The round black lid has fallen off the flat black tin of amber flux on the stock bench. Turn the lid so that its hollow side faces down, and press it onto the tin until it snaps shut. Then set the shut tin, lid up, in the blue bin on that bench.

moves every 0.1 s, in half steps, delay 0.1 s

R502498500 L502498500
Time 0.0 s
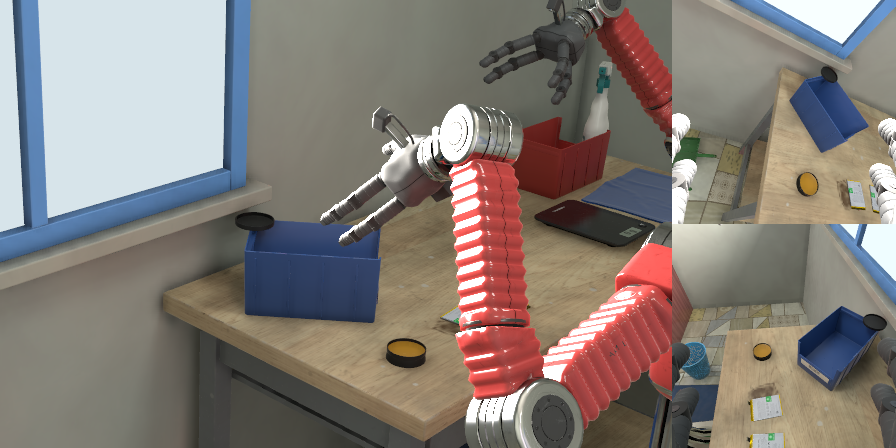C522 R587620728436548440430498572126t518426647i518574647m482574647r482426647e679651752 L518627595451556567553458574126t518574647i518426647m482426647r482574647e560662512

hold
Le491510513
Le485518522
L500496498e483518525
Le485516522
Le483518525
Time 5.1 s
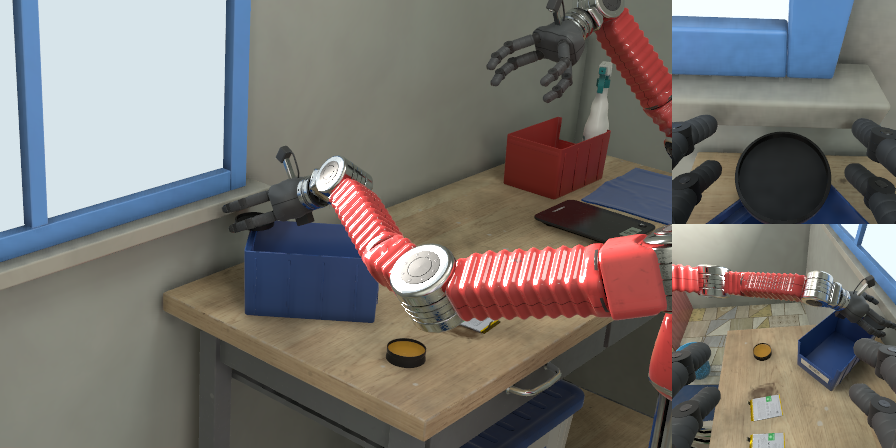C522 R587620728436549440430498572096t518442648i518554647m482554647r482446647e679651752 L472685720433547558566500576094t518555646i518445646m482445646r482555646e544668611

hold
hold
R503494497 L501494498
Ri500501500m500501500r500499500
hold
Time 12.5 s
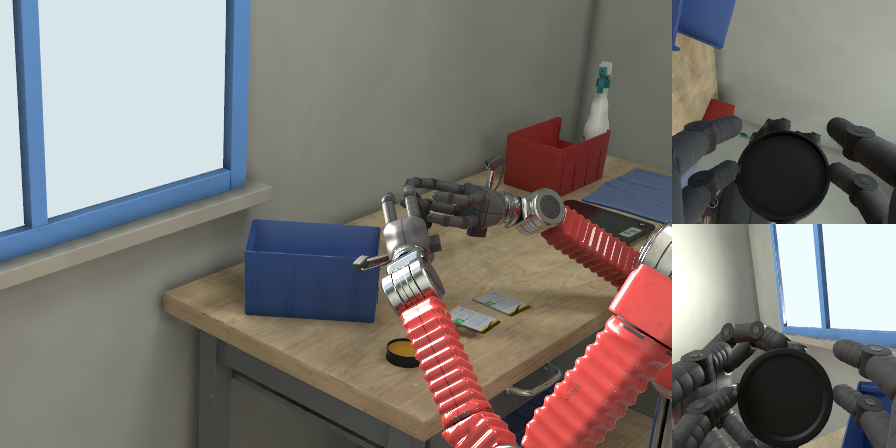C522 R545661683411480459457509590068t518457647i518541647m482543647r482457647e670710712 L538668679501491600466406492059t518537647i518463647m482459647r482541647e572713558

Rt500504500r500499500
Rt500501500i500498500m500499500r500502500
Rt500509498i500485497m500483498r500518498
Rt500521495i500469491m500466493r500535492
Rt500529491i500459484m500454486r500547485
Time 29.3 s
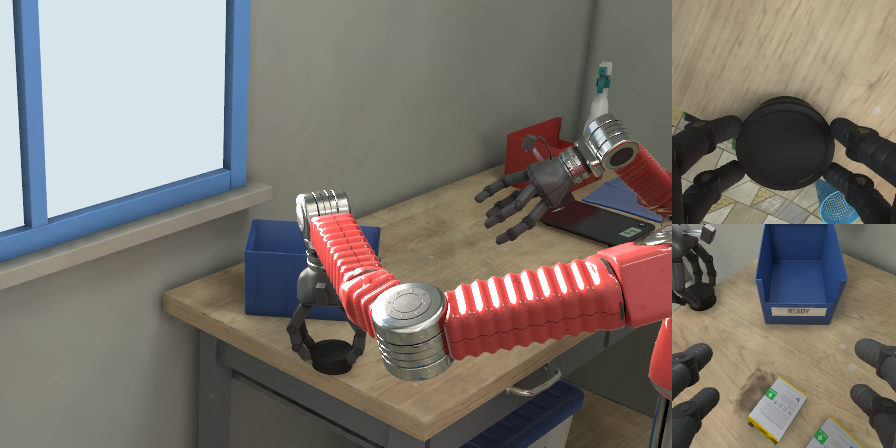C522 R577674699421562499498499600099t518442647i518558647m482558647r482442647e678681742 L509715648510599503598491481059t519539646i518463646m482464646r482537646e534665571

L501480498
L501470498503500503500t499465488i500549478
L502466493507500504500i500549479r500453480
L503470487512500505500
L502476485516500506500
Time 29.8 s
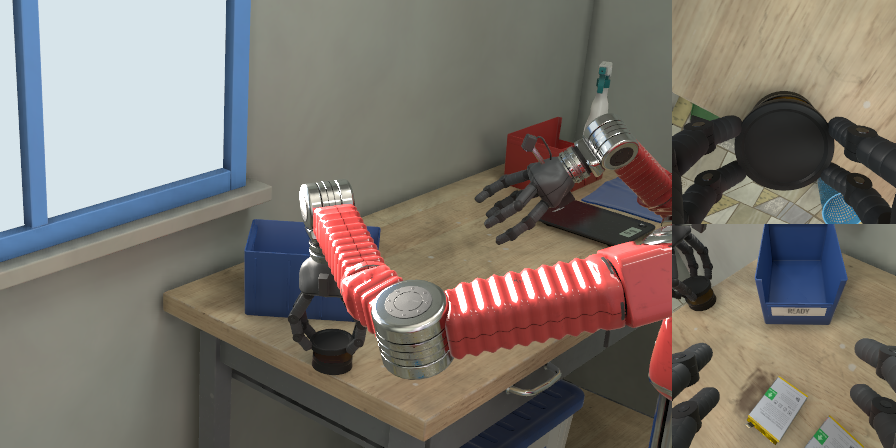C522 R577674699421562499498500600099t518442647i518558647m482558647r482442647e678681742 L509709648508599507598494481058t519537646i518463646m482465646r482535646e534663569

L503482487516500506500
L504488491511498503500
L502490493507498502500
L501494498504500501500
hold
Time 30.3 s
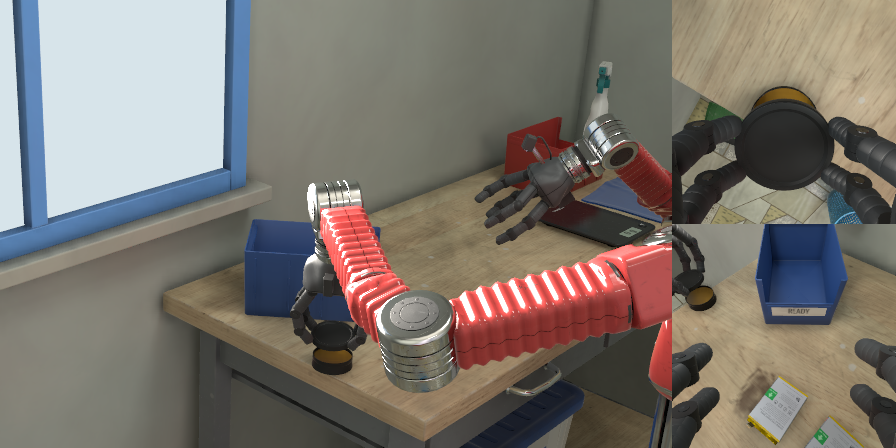C522 R577674699421562499498500600099t518442647i518558647m482558647r482442647e678681742 L509706646503598517598500481058t519537646i518463646m482465646r482535646e535662560

hold
hold
L500510502
L501524504
L501532506
L501526504
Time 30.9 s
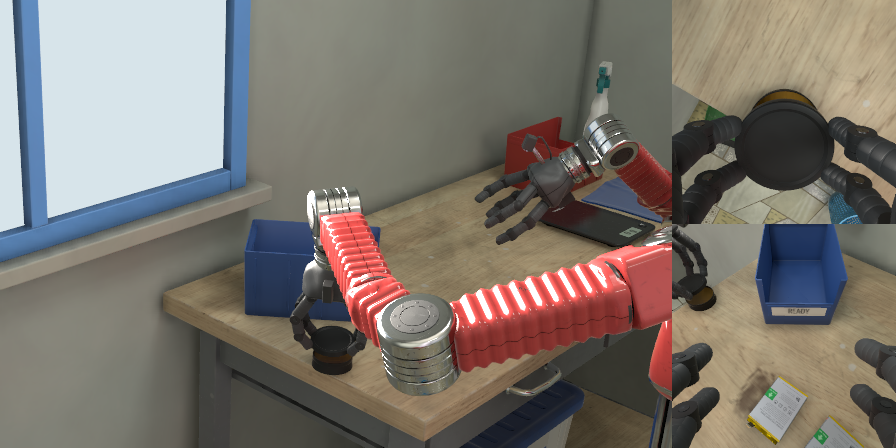C522 R577674699421562499498499600099t518442647i518558647m482558647r482442647e678681742 L510710646504598517598500481058t519537646i518463646m482465646r482535646e535663560

L503518503
L502510501
L503504505
L502500510
L503500512492500502500
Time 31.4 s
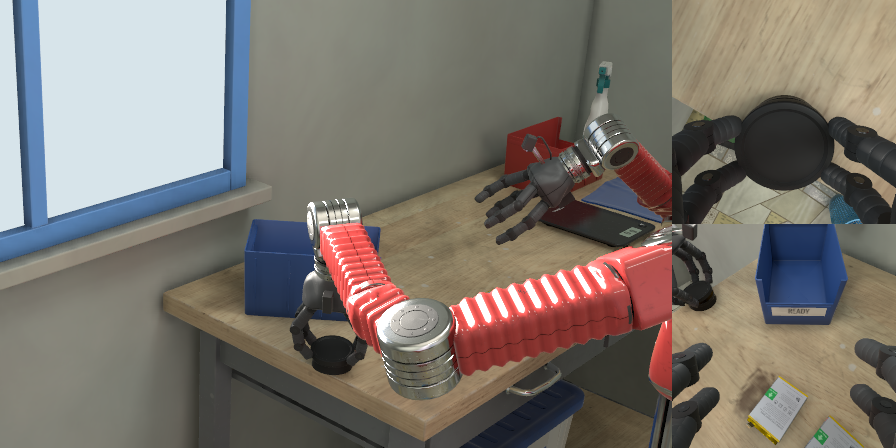C522 R577673699421562499498499600099t518442647i518558647m482558647r482442647e678681742 L510714648504598517598500481058t519537646i518463646m482465646r482535646e536665561

L502502510482500502500
L504504509478500503500
L504506507477500506500
L503510503484500504500
L502510501
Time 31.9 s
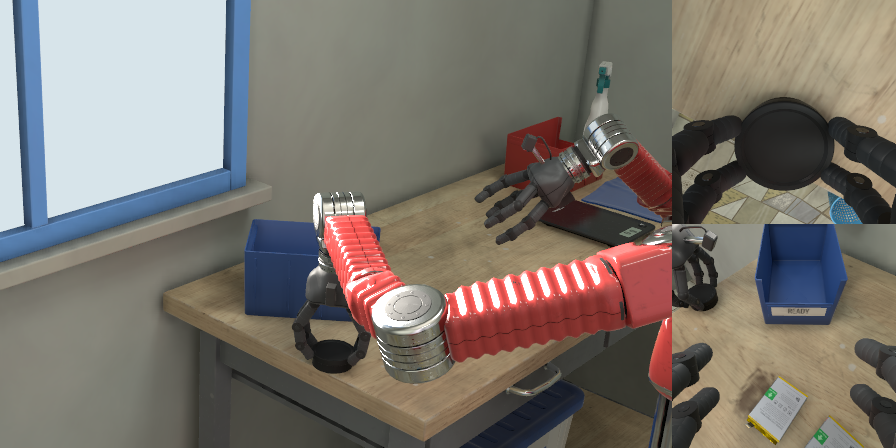C522 R577674699421562499498499600099t518442647i518558647m482558647r482442647e678681742 L510716650501600502598500481058t519537646i518463646m482465646r482535646e534665570

L501514498
L501518498
L501518498
L502514500
L502502500t499466489i501549479m501548479r501453480
L502488500i501549479m501548479r501453480
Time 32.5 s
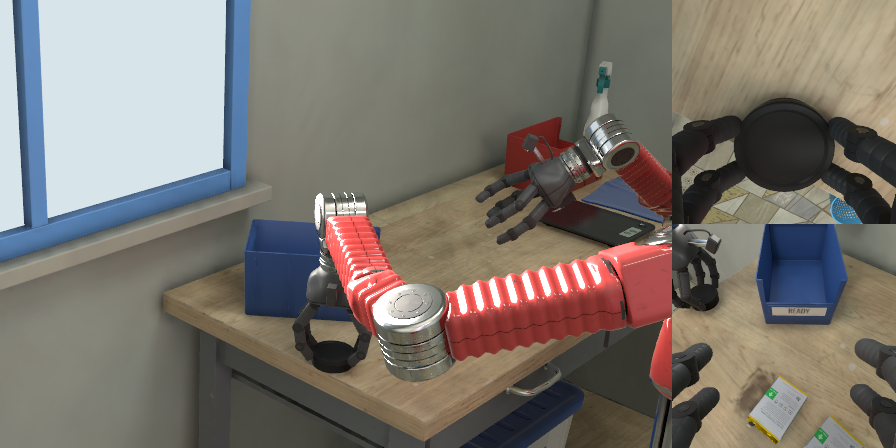C522 R577673699421562499498499600099t518442647i518558647m482558647r482442647e678681741 L510716650500600501598500481058t519537646i518463646m482465646r482535646e534665571

L502468500i501549479m501548479r501453480
L501450498i501549479m501548479r501453480
L501452498i501549479m501548479r501453480
L500464498i501549479m501548479r501453480
L500480500i502549479m502548479r502453480
